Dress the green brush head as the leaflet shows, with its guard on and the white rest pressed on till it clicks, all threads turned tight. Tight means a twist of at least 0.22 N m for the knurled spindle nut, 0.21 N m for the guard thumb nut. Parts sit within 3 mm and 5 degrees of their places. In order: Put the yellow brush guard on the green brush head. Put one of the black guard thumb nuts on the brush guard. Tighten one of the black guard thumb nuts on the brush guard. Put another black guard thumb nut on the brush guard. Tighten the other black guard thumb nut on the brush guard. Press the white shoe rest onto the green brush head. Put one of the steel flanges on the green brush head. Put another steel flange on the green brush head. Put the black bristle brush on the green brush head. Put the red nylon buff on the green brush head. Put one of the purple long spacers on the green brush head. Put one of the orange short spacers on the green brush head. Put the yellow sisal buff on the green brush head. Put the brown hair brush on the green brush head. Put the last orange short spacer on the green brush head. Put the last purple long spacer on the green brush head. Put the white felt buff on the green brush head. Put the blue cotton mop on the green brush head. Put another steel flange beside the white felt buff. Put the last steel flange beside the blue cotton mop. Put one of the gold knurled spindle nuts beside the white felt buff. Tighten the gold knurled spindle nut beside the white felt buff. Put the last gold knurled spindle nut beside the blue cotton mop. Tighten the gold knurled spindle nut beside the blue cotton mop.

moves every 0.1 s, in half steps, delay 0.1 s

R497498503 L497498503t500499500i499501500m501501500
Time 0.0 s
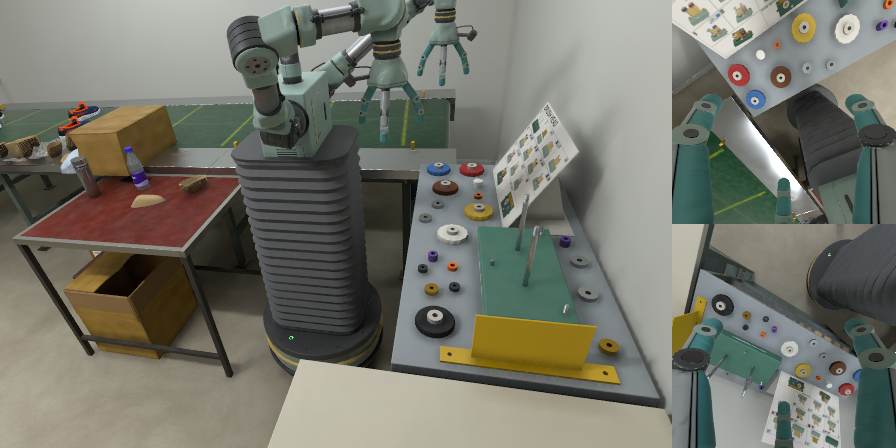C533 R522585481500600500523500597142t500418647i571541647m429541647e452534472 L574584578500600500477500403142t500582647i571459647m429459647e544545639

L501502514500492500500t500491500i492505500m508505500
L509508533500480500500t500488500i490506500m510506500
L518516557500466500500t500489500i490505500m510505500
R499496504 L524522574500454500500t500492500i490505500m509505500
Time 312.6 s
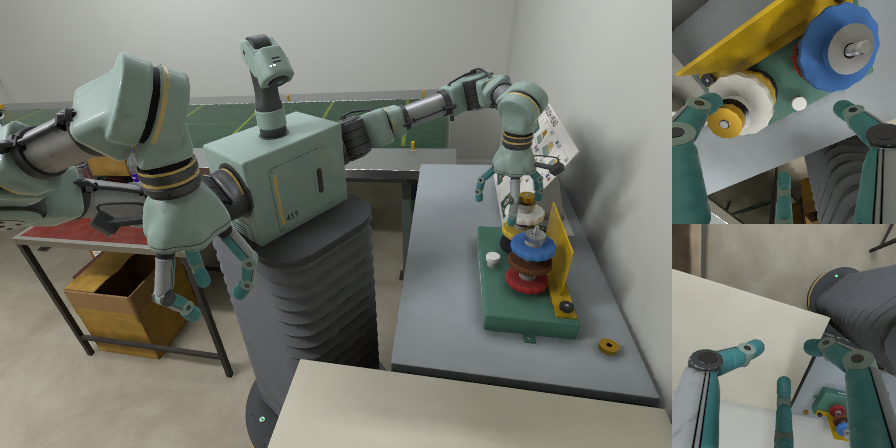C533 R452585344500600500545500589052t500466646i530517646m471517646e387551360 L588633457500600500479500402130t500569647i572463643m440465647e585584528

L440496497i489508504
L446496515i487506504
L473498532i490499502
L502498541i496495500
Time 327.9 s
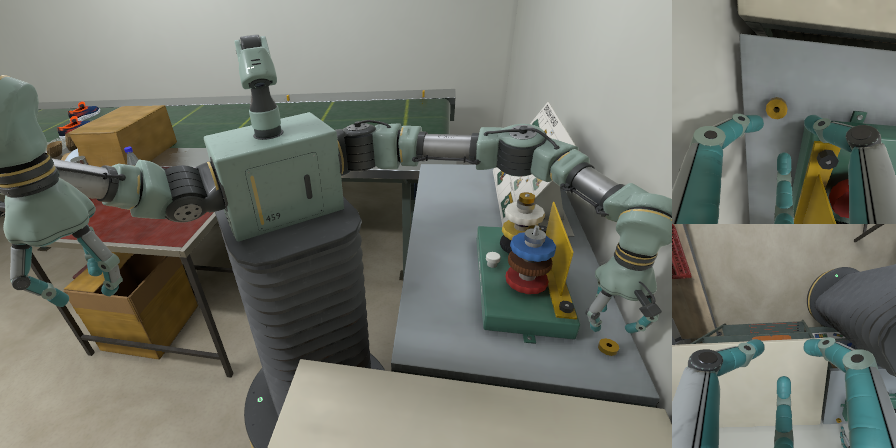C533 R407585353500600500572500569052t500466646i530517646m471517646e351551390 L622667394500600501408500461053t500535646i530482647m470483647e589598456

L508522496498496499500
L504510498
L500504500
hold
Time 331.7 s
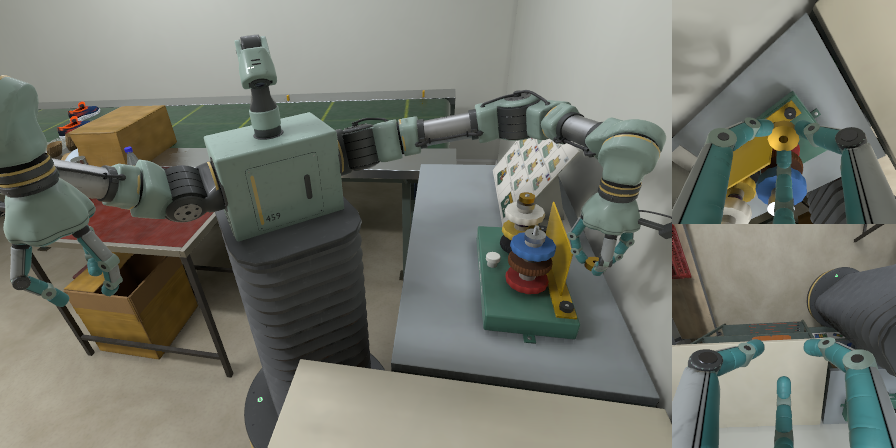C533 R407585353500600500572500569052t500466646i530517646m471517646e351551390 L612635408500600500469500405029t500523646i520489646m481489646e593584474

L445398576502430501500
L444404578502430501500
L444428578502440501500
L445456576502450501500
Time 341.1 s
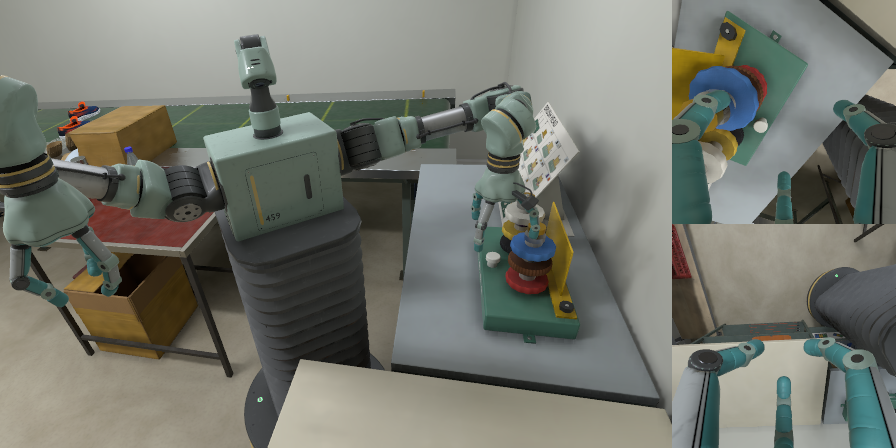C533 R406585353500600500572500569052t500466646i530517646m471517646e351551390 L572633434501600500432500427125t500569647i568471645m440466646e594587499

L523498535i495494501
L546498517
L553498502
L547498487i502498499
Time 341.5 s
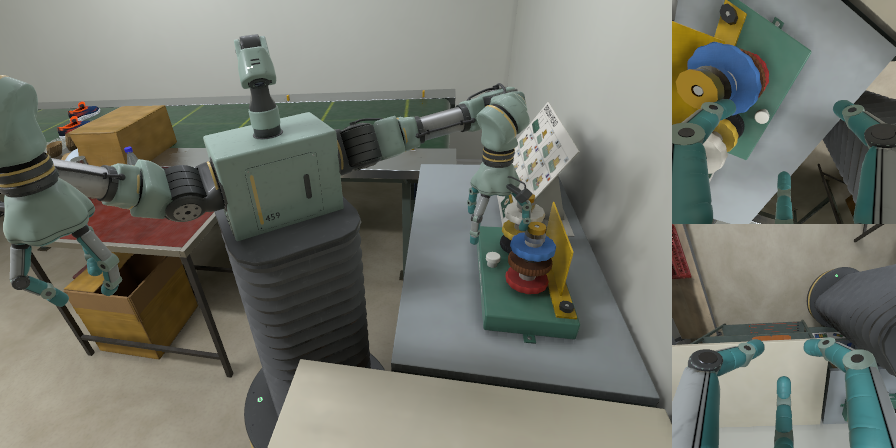C533 R406585354500600500572500569052t500466646i530517646m471517646e351551390 L573633440500600500432500427120t500569647i558467647m440466646e593590505

L538500479i509496498
L526502472i515496497
L513500469i520499497
L501498467i522503497
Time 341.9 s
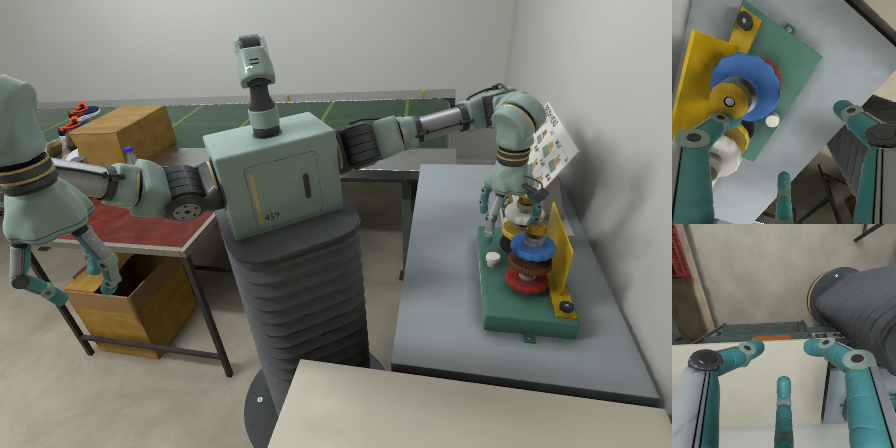C533 R406585354500600500572500569052t500466646i530517646m471517646e352551389 L580632438500600500433500426116t500569647i546461647m440466646e593589504

L489496470i519508498
L475496477i510511499
L466496488i502510501
L455496501i496507502
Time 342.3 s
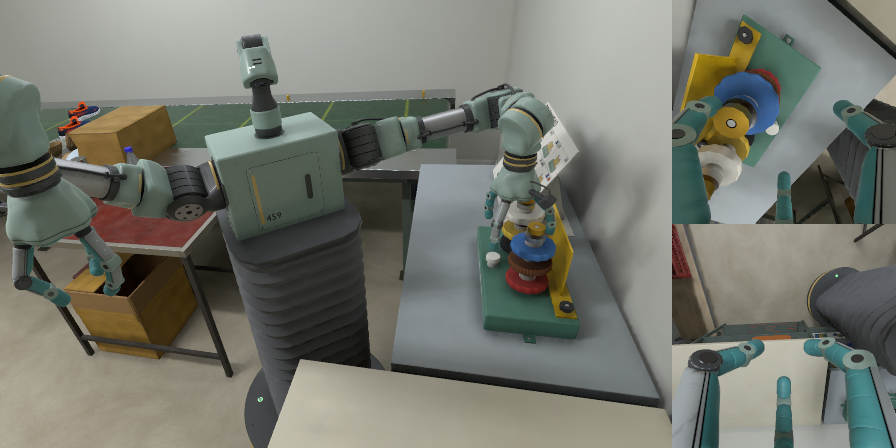C533 R407585353500600500572500569052t500466646i530517646m471517646e351551390 L580633432500600500433500426130t500569647i571461643m440466646e594588500

L447496511i494507502e499488492
L445496519i489504503
L455498523i490501502
L472498518i493497502
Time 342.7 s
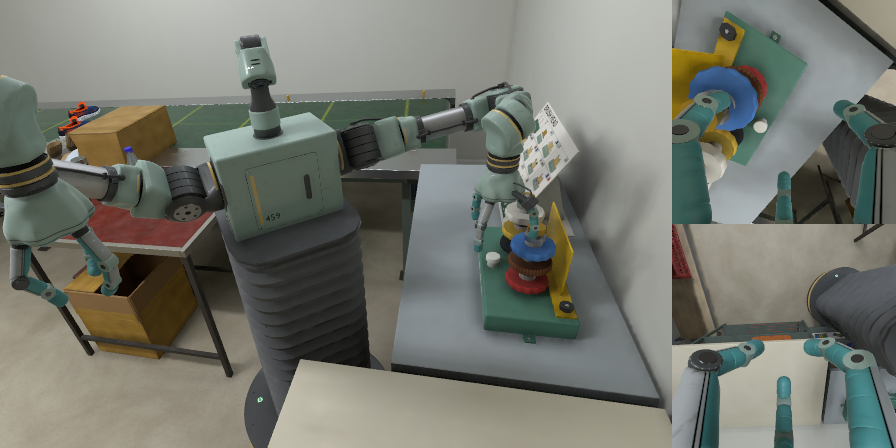C533 R406585354500600500572500569052t500466646i530517646m471517646e351551390 L571633433501600500432500427125t500569647i567470645m440466646e594586499

Li496496501
hold
hold
hold
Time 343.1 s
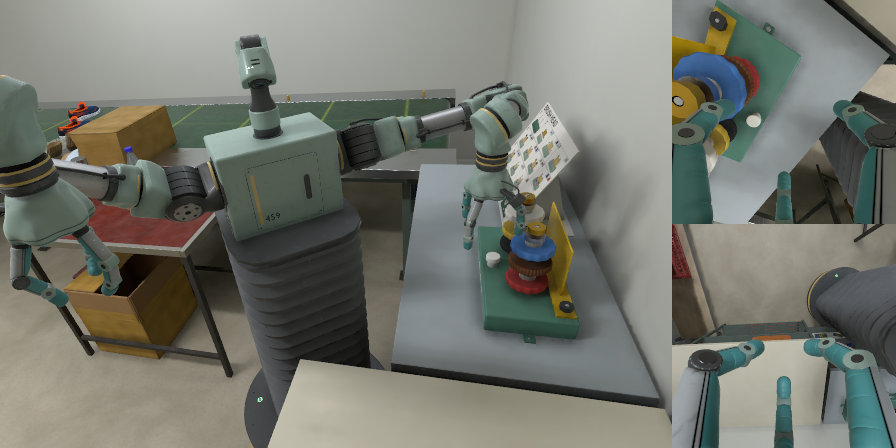C533 R406585354500600500572500569052t500466646i530517646m471517646e351551390 L568633435501600500432500427122t500569647i560466647m440466646e593587499

hold
hold
L499498502
L500498500
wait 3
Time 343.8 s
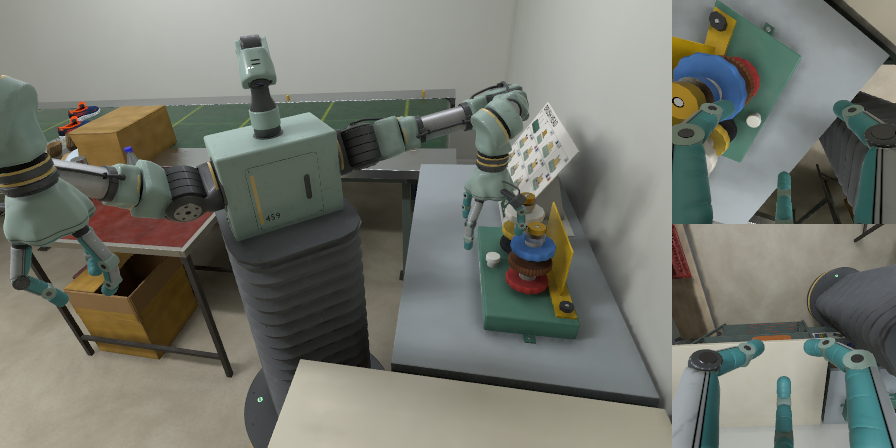C533 R406585353500600500572500569052t500466646i530517646m471517646e351551390 L568633435500600500432500427122t500569647i560466647m440466646e593587499

L519498521
L539498535
L555498530
L556498510
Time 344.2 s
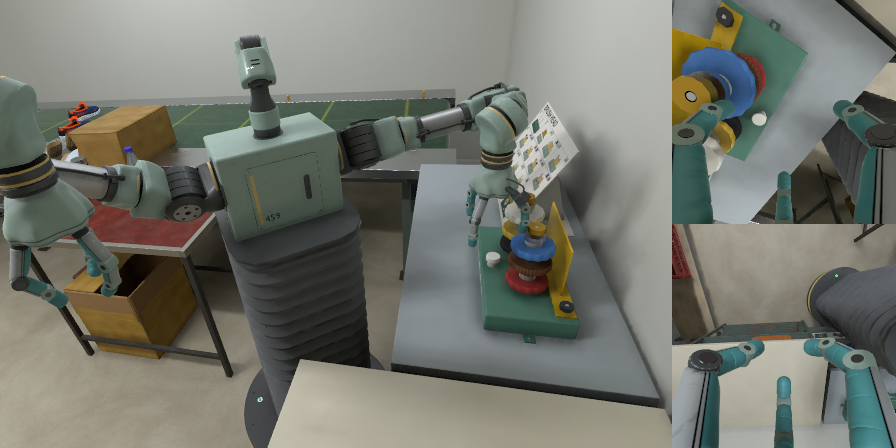C533 R406585353500600500572500569052t500466646i530517646m471517646e351551390 L572633438500600500432500427121t500569647i559467647m440466646e593588503

L549500491
L538502479i510496498
L526502472i515496497
L513500469i519499497
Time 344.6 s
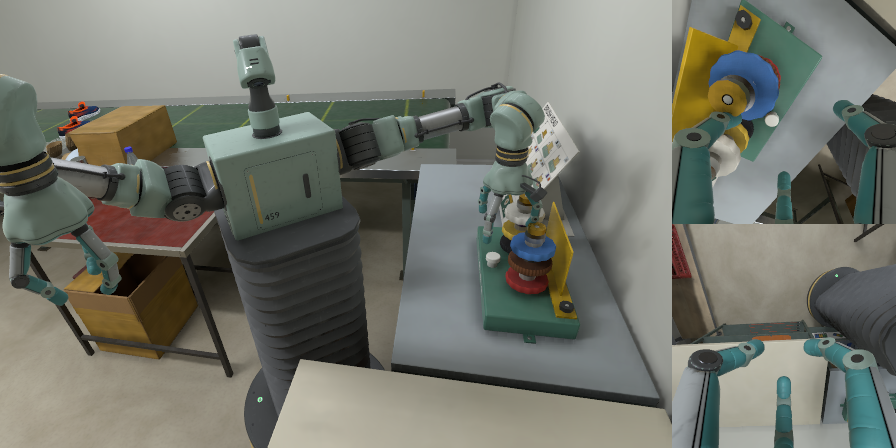C533 R406585354500600500572500569052t500466646i530517646m471517646e351551389 L579632438500600500433500426116t500569647i547463648m440466646e593589505

L500498469i520504497
L487496471i516509498
L475494480i507510500
L466494488i500509501
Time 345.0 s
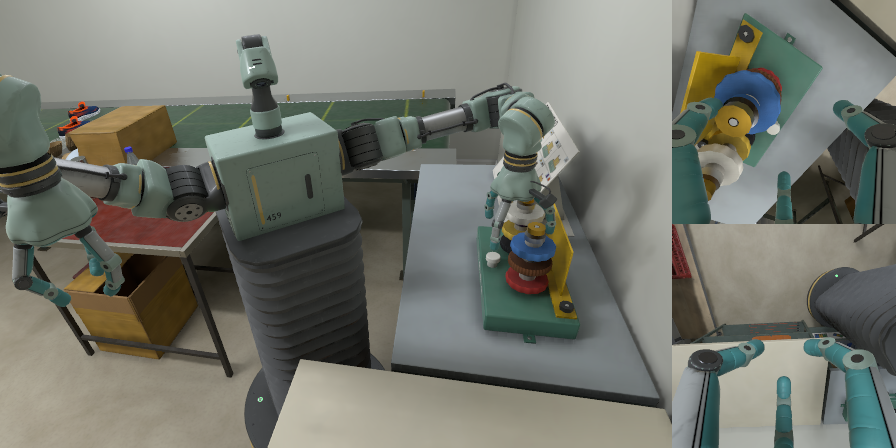C533 R407585353499600500572500569052t500466646i530517646m471517646e352551389 L580633433500600500433500426129t500569647i569460643m440466646e594588501

L455496501i495507502
L447498511i493506503
L449498528i489505503
L463498539i488503503
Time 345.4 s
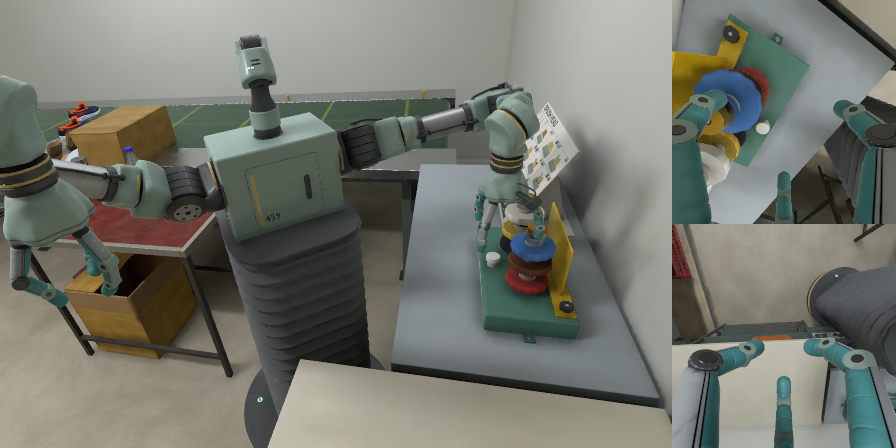C533 R406585353500600500572500569052t500466646i530517646m471517646e351551390 L573633432501600500431500427127t500569647i570469645m440466646e594587499

L494496542i492498502
L523496535i497496501
L546498517i499496500
L553500502
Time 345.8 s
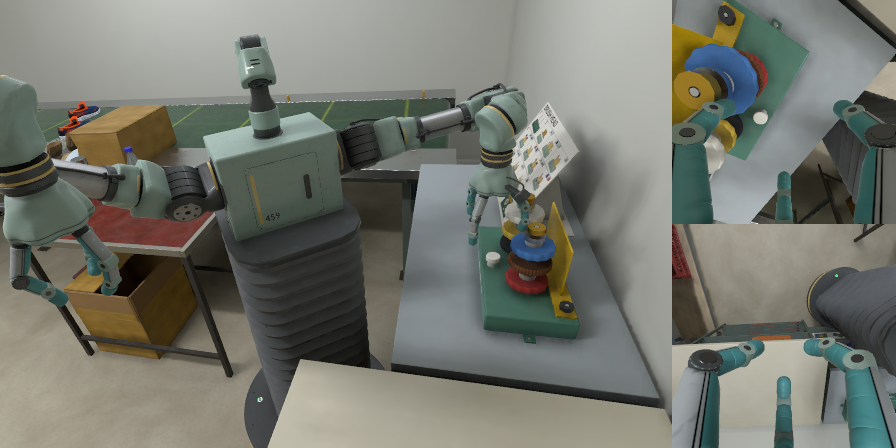C533 R406585354500600500572500569052t500466646i530517646m471517646e351551390 L572633439500600500432500427121t500569647i560467647m440466646e593589504

L547498487
L537500481i510497498
L524500474i514496498
L513500469i517497497
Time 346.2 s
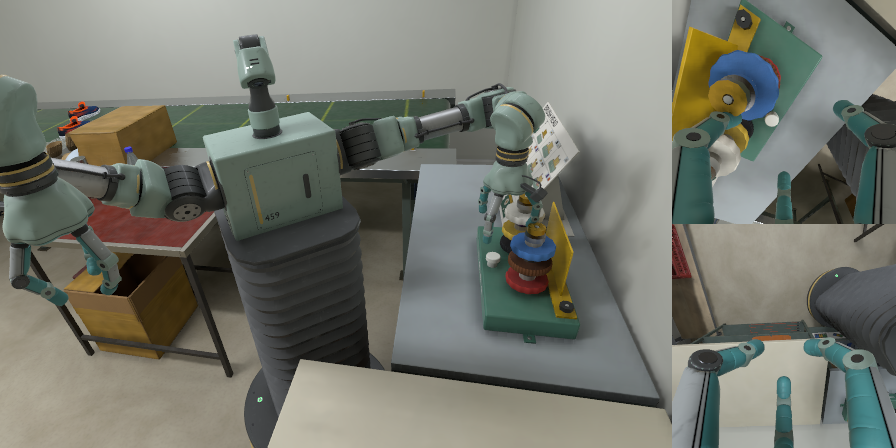C533 R406585354500600500572500569052t500466646i530517646m471517646e351551389 L579632438500600500433500426115t500569647i547463648m440466646e593590505

L501498467i519501497
L489496470i516506498
L475496477i509510499
L466496488i502510501
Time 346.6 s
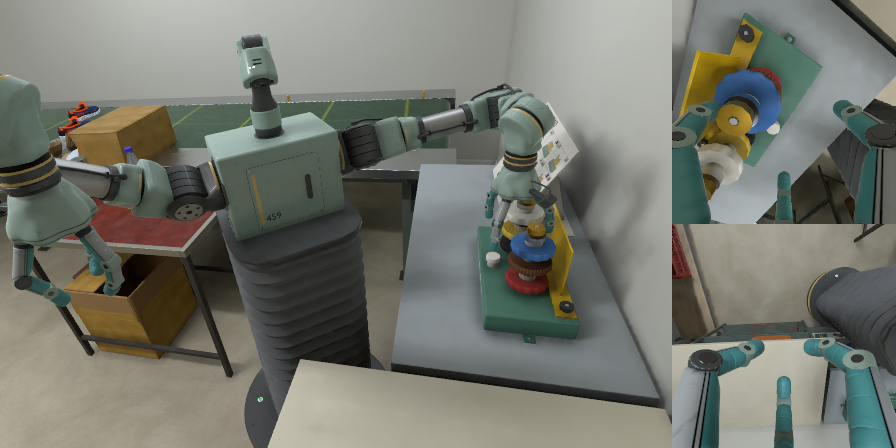C533 R407585353499600500572500569052t500466646i530517646m471517646e352551389 L580633433500600500433500426129t500569647i567457643m440466646e594588501

L453496500i498512502
L444496511i493511503
L443496518i490510504
L451496522i487505504
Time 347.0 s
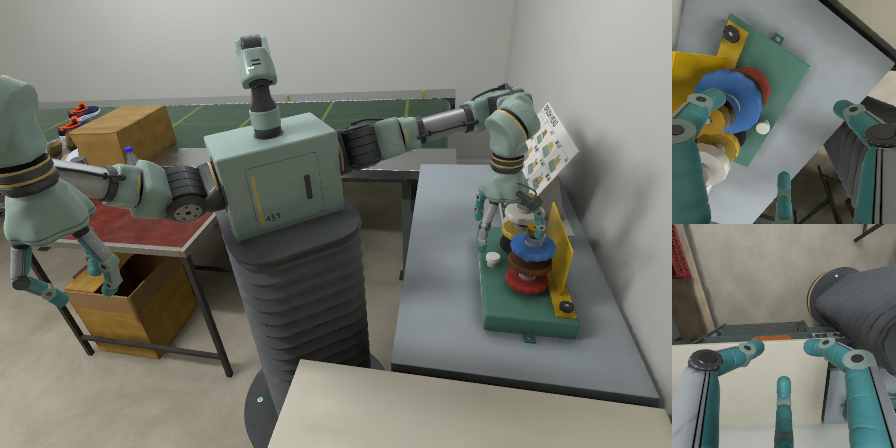C533 R407585353500600500572500569052t500466646i530517646m471517646e351551390 L573633433500600500432500427127t500569647i571469644m440466646e594588499

L470496517i491498502
L485498509i495495501
Li498495500
L499498502i500497500
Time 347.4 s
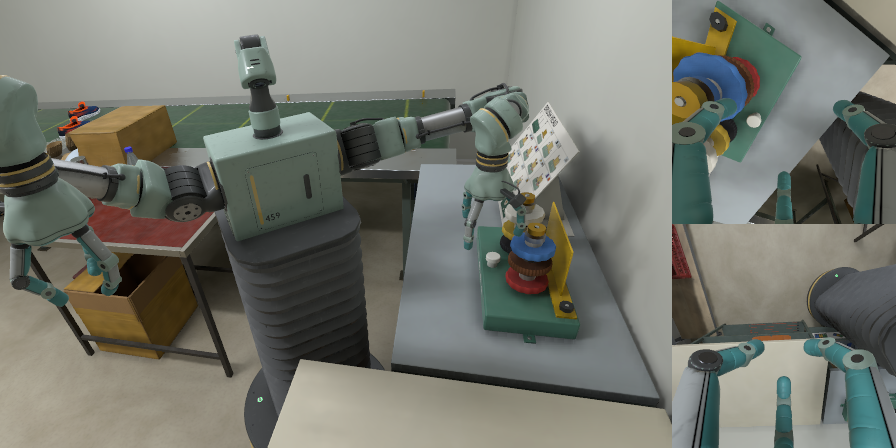C533 R406585354500600500572500569052t500466646i530517646m471517646e351551390 L568633435501600500432500427121t500569647i560468647m440466646e594588499

hold
hold
L519498521
L539498535
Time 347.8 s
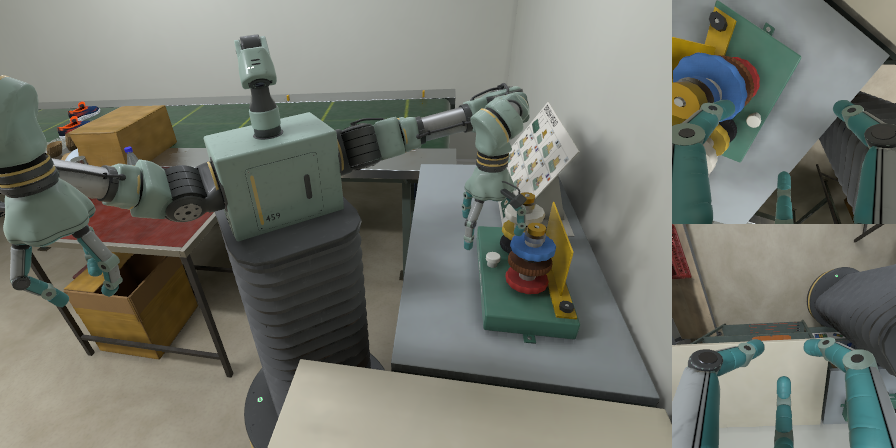C533 R406585353500600500572500569052t500466646i530517646m471517646e351551390 L568633435500600500432500427121t500569647i560466647m440466646e594588499

L555498530
L556498510
L549498491i503498499
L538500479i509496498
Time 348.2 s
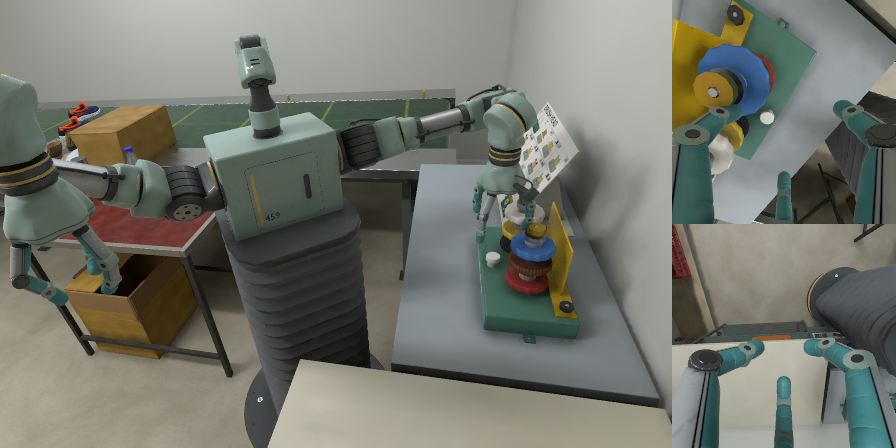C533 R406585354500600500572500569052t500466646i530517646m471517646e351551390 L576632440500600500432500427115t500569647i550468648m440466646e593590506

L523500472i514496497
L513500469i517497497e502484476
L500498469i518501497
L487496471i516506498
